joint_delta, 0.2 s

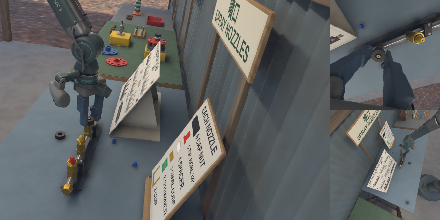R joints 23 61 83 -1 36 -150, 605 -250 928, -1 0 -100, -80 -60 1, 33. Torso joints 373. Base. Camera 580 -1077 1460, 29 83 -48, 96 -24 16

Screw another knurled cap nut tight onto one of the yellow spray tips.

R498497505495493449488 B500500500
